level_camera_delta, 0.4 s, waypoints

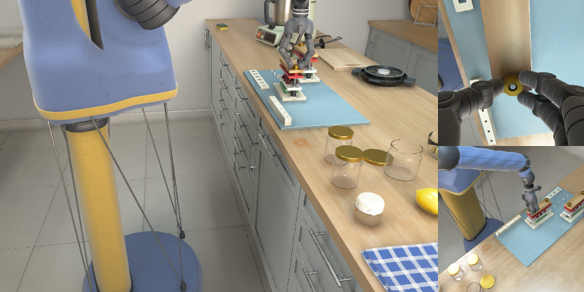R 305 431 1461, 1 100 0, 100 -1 -7, 18, tips 0 -21 176, 15 19 177, -15 20 178. Base. Camera 1518, 0 48 87, 100 0 0

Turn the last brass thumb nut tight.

R501501501501586500482t500512496i500491497m500490496 B500500500
